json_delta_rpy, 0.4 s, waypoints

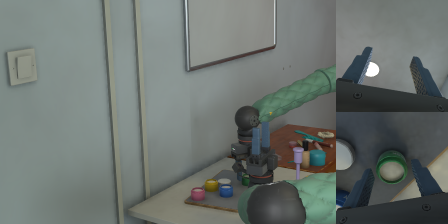R 812 104 41, 0 0 -100, -43 -90 0, 59. L 591 360 304, 0 0 100, -21 98 0, 60. Camera -227 1612 717, 67 -71 -23, -74 -68 -4

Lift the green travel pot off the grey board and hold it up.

{"right": {"position": {"x": 0.1, "y": -0.1, "z": -12.4}, "rotation": {"roll": 0.0, "pitch": -0.1, "yaw": 0.0}, "grip": 0.51}, "left": {"position": {"x": -0.2, "y": -0.2, "z": 0.2}}}
